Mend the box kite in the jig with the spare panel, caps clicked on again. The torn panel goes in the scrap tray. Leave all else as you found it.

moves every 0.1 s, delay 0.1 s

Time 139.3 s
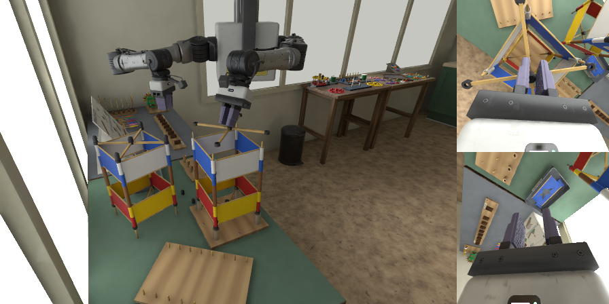C529 R436586495500600500467500406032e378551552 L497575424473588461417499556014e560540506

R506513491500501499500 L492505501
R511524482499502498500 L492508502500501500500
R515534474499502498500 L495508501
R519540469499502498500 L499505500
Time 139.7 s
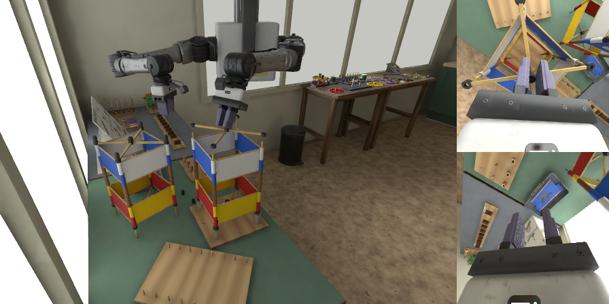C529 R438592490501600500466500406032e380554548 L494578424473588462418499557014e557541506

R520542468499503498500
R520543468498503497500
R520542468498503497500 L499500500
R520543467498503498500
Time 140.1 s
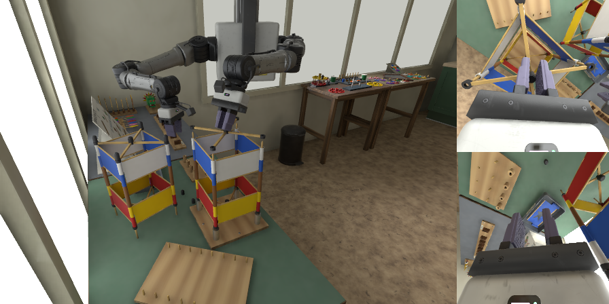C529 R447610477505600498462500407032e388564538 L494579424473588462418499557014e557541506

R520543467498502498500
R520544467499502497500e529520478
R519544468499503497500
R518545470498503498500
